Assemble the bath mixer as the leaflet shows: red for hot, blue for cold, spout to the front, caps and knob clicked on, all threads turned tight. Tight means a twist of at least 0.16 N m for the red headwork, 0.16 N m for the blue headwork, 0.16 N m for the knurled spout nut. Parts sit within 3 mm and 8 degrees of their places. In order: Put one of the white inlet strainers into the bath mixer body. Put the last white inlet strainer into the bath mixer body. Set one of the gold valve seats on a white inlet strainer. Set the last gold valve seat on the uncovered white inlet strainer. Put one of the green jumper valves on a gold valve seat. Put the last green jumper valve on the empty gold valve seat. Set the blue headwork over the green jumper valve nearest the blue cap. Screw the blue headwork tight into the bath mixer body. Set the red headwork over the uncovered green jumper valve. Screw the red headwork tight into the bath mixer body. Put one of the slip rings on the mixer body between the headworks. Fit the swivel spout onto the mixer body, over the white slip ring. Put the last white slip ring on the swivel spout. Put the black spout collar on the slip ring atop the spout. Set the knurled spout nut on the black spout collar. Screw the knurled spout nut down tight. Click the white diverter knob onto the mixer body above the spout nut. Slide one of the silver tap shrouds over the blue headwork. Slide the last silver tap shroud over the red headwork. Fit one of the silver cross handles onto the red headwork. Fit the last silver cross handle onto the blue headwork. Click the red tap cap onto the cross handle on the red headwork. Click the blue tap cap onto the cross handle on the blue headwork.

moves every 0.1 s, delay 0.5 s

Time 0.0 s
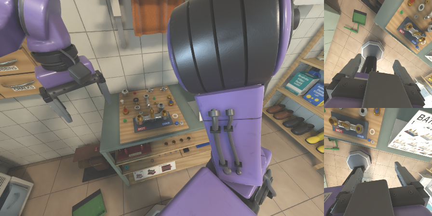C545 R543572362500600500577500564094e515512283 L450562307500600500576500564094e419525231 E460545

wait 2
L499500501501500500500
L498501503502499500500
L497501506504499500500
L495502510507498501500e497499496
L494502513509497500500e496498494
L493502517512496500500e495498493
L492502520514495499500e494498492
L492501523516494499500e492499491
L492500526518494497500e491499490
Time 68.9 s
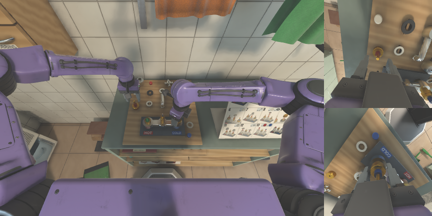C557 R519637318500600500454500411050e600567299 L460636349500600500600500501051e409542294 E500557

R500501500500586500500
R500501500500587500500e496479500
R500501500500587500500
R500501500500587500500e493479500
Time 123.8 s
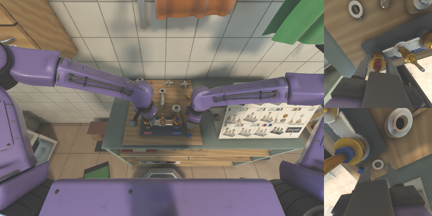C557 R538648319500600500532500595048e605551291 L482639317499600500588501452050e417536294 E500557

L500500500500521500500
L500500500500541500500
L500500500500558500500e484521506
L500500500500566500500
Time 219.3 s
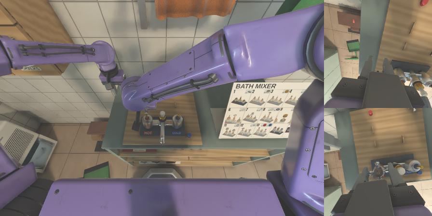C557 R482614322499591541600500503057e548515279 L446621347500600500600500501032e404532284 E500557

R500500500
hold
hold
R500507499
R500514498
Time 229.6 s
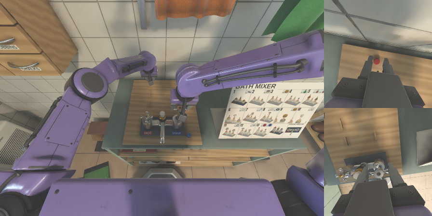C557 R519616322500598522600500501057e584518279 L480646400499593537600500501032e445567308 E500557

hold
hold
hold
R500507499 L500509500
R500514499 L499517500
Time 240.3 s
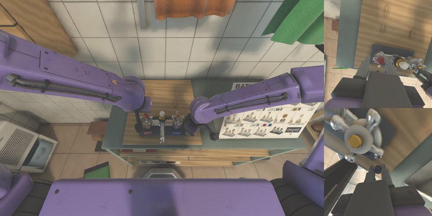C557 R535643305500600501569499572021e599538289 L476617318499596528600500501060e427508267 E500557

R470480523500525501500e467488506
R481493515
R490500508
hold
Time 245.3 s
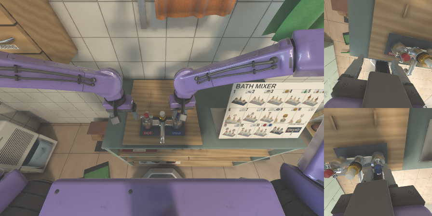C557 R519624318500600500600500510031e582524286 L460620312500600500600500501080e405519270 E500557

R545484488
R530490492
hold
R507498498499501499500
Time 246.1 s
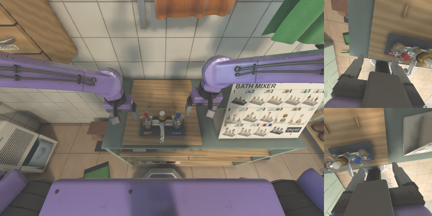C557 R538611313499600501600501502080e602522270 L460620312500600500600500501080e405519270 E500557

hold
hold
hold
hold
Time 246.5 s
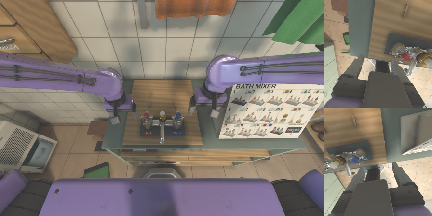C557 R540611313500600500600500501080e603522268 L460621312500600500600500501080e405519270 E500557

hold
hold
hold
hold
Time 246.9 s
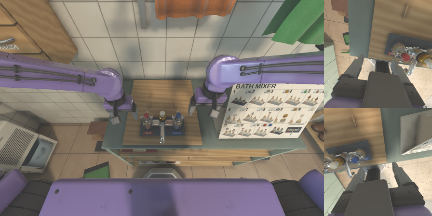C557 R540611313500600500600500501080e603522268 L460620312500600500600500501080e405519270 E500557

hold
hold
hold
hold
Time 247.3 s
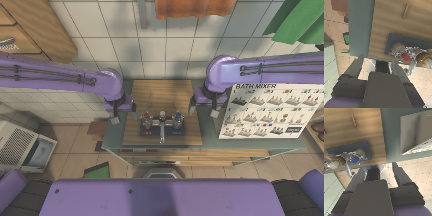C557 R540611313500600500600500501080e603522268 L460620312500600500600500501080e405519270 E500557

done
